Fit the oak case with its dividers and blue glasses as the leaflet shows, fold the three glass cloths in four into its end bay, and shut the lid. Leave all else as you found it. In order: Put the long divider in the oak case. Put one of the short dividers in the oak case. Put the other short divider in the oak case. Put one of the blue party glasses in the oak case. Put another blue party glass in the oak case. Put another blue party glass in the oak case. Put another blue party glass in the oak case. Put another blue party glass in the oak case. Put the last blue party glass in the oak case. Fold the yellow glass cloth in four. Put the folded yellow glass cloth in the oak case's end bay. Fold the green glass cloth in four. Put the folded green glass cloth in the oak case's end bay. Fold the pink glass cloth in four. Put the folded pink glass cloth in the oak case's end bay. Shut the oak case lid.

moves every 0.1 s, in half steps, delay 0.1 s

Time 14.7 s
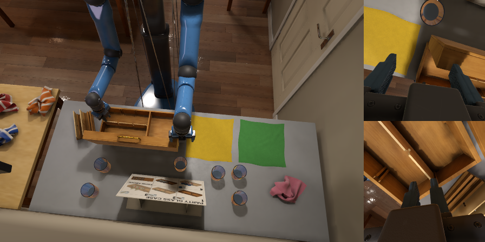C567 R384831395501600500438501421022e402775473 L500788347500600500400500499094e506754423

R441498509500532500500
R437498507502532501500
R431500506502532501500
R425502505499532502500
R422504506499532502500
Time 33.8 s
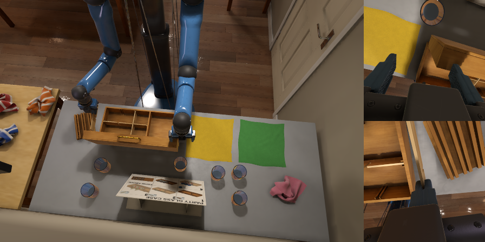C567 R374825402499600500400499505003e403776477 L500788347500600500400500499094e506754423

R577500496500508500500
R575502492
R572502489
R563504488499500497500
R553506490
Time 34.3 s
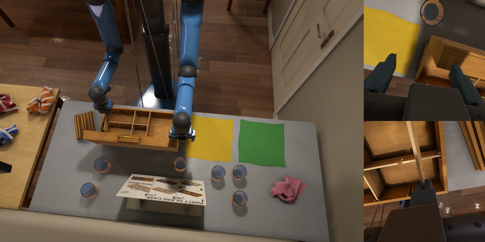C567 R394826400499600500401499510003e404776479 L500788347500600500400500499094e506754423

R537510490
R524512493
R514510494
R506508497
R501504498
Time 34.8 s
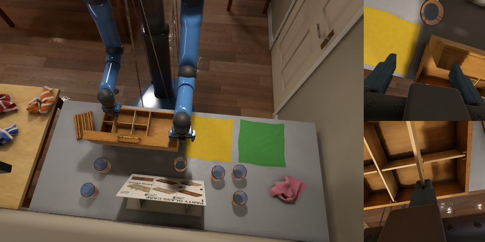C567 R402829398500600500401500510003e404776478 L500788347500600500400500499094e506754423

hold
R500500500
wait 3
R500502500
R500504500
R500506500
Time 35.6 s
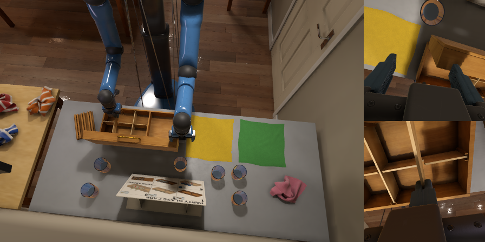C567 R402830398500600500401500510003e404776478 L500788347500600500400500499094e506754423

R499508502
R499510502
R502512501
R502512501
R500510500
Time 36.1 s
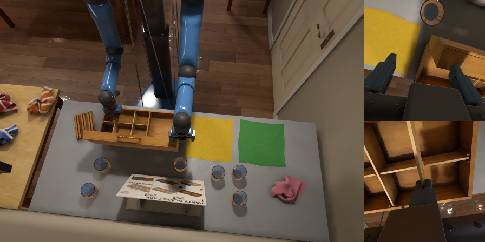C567 R402832398500600500401500510003e404776478 L500788347500600500400500499094e506754423

R500510500
R500510500
R500510500
R499510502
R500510500
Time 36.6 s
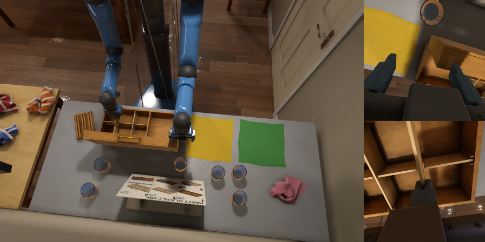C567 R402835398500600500401500510003e404776478 L500788347500600500400500499094e506754423

R500510500
R500510500
R500510500
R499510502
R500510500
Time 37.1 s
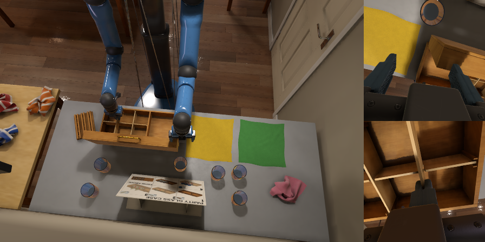C567 R402838398500600500401500510003e404776478 L500788347500600500400500499094e506754423

R500512500
R500510500
R500510500
R500510500
R500510500
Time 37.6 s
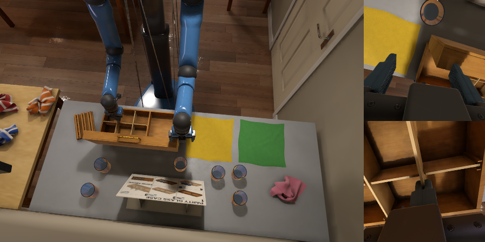C567 R402841398500600500401500510003e404776478 L500788347500600500400500499094e506754423

R501510503
R501510503
R500512500
R500512500
R500508500
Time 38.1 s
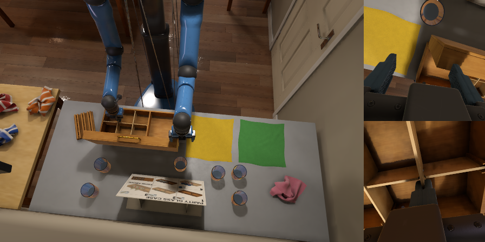C567 R402845398500600500401500510003e404776477 L500788347500600500400500499094e506754423

R500506500
hold
hold
hold
R500500500
hold
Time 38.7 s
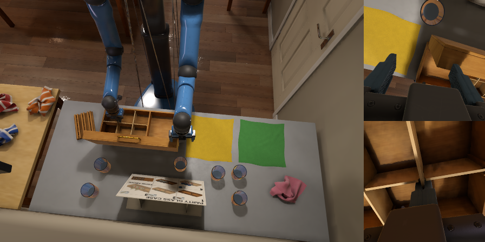C567 R402845398500600500401500510003e404776477 L500788347500600500400500499094e506754423

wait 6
R500500500500500500519
hold
hold
hold
hold
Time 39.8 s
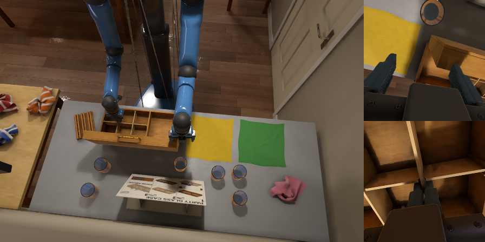C567 R402846398500600500401500510022e404776477 L500788347500600500400500499094e506754423

hold
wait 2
R499496502 L504500505
R499490502 L510500510497502501500
R501478503 L517500516494502499500
R501468503 L512500511496502500500
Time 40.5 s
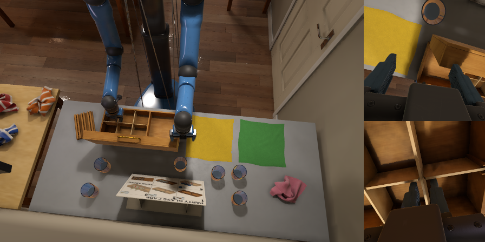C567 R402843398500600500401500510022e404776478 L502788349500600498400500500094e507756425

R500476500 L506500506
hold
hold
hold
hold
